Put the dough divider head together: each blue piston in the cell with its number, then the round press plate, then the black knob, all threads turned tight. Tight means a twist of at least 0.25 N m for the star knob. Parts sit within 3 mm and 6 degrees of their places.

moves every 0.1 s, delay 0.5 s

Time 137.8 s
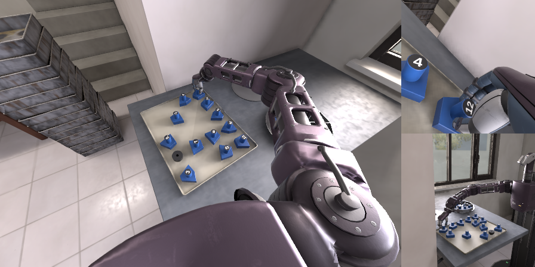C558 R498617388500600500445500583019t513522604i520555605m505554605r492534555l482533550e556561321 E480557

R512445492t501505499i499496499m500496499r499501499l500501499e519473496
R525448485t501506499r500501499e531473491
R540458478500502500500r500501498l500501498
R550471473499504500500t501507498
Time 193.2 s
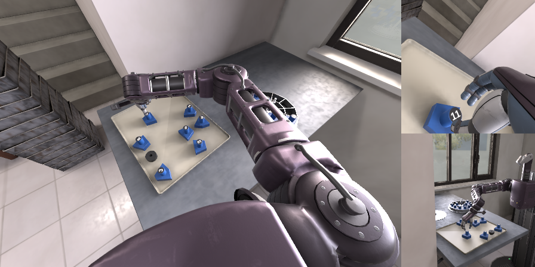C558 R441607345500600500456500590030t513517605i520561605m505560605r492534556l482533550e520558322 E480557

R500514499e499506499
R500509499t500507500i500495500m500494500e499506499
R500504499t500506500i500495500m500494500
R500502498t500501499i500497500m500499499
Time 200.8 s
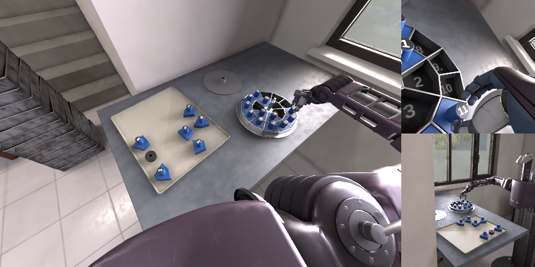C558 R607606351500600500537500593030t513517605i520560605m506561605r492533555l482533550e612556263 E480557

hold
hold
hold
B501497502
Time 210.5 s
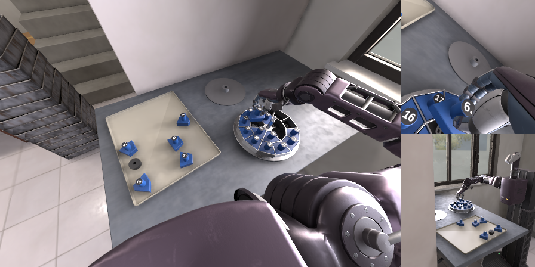C558 R562601336500600500470500595019t513523605i520555605m506554605r492535550l482534545e612557262 E480557

hold
hold
hold
R499500501
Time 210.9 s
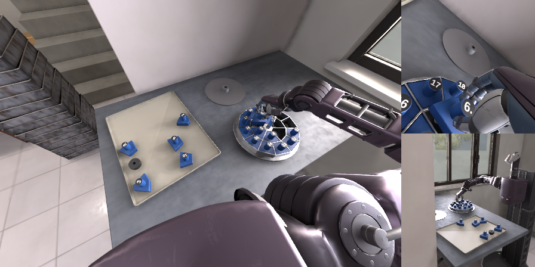C558 R564605336500600500472500596019t513523605i520555605m506554605r492535550l482534545e612557261 E480557

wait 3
R499501500499500499500
R499504500498501498500
R499506500
R499508500
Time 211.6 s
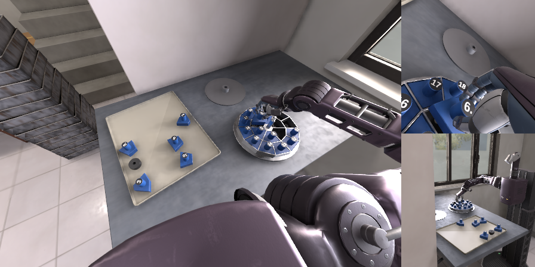C558 R564605336500600500472500596019t513523605i520555605m506554605r492535550l482534545e612557261 E480557

R499510500e499504501
R499513500
R499513500
R499512499
R499508500
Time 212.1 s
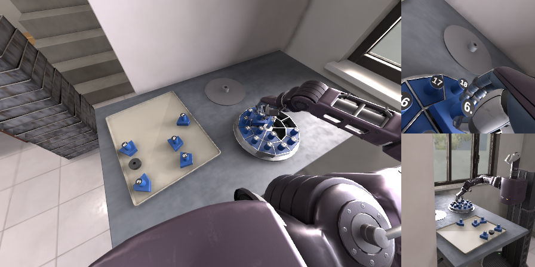C558 R564607336502600498473502596019t513523605i520555605m506554605r492535550l482534545e612556263 E480557

R499504500
hold
R499500500
hold
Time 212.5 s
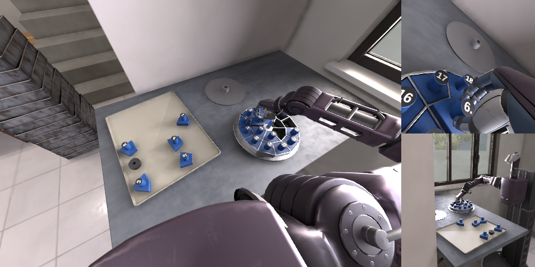C558 R564612336502600498473502596019t513523605i520555605m506554605r492535550l482534545e612557263 E480557

hold
Rt500503499i500499500m500499500
Rt499500500i500500501m500500501
Rt500498500i500502500m500502500
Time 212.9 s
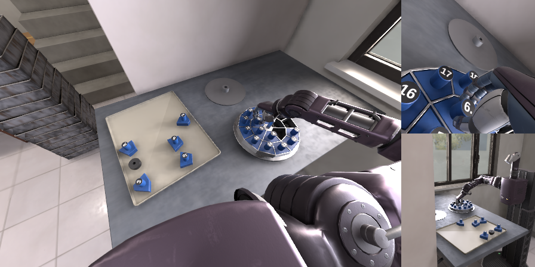C558 R564614336502600498473502596021t513522605i520556606m506555606r492535550l482534545e612557264 E480557

Rt500496500i500504500m500504500
Rt500495500i500505499m500505499
Ri500503500m500504500r500500501l500500501
Rt500498500r500499502
Rm500501500r500498503l500500502
Rl500500502
Rt500501500r500500502
R498493500r500501503l501499503
R498481499
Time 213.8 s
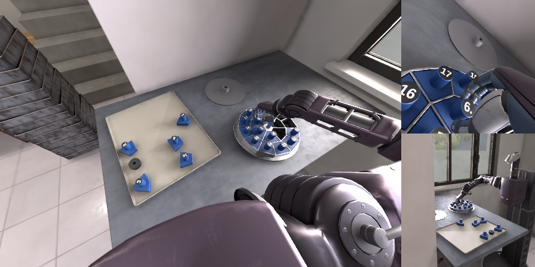C558 R564614336502600498473502596030t513517605i520560605m506560605r492535551l482534546e612557264 E480557

R486473497500497500500l500500501
R466473492500491500500
R449480489500482500500
R443490487500472500500l501500501
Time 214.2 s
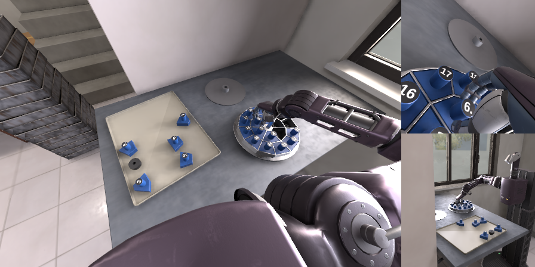C558 R564613336502600498473502596030t513518605i520560605m506560605r492534554l482533548e612557264 E480557

R440497487499465500500
R440500487499463501500
R438500486499463501500
R436499486499463501500e470481549
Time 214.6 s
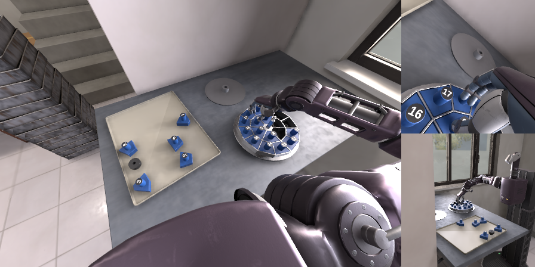C558 R553603334502600499461502592029t513518605i520560605m506560605r492534556l482533549e611555268 E480557

R434500485499464500500e463478553
R434500486499465500500e454479553
R435500485499468500500e448484549
R437500486500471500500e446488543
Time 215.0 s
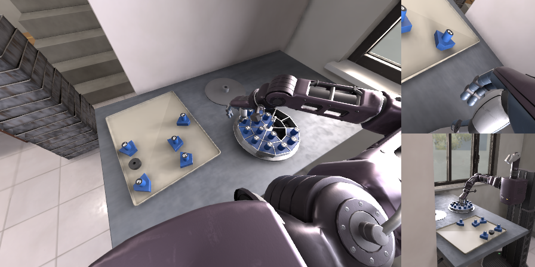C558 R529602329502600499422503563029t513518605i520560605m506560605r492534556l483533550e605549284 E480557

R439500486500474500500e444491537
R438499486500475500500
R436499485500477501500
R434500485500479501500
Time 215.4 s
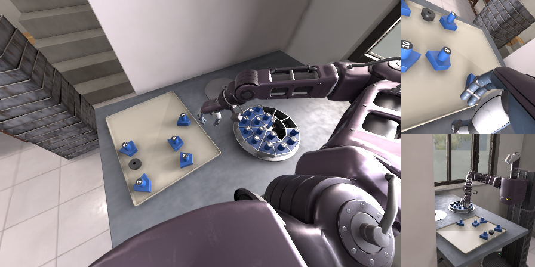C558 R500602322504600499401504515029t513518605i520560605m506560605r492534556l483533550e587541305 E480557

R433501485500481502500e433506516
R432501484500483503500
R432501484500486503500
R432501484500490503500
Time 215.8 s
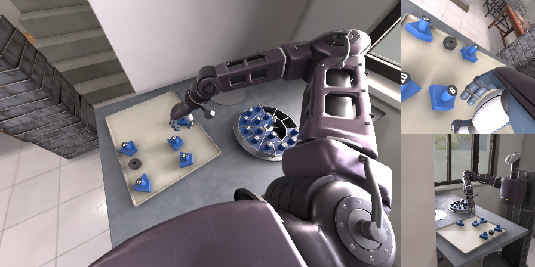C558 R479602317505600500401505484029t513518605i520560605m506560605r492534556l483533550e562538319 E480557

R438503485500494502500e440510493
R447507488
R463511492
R480512496
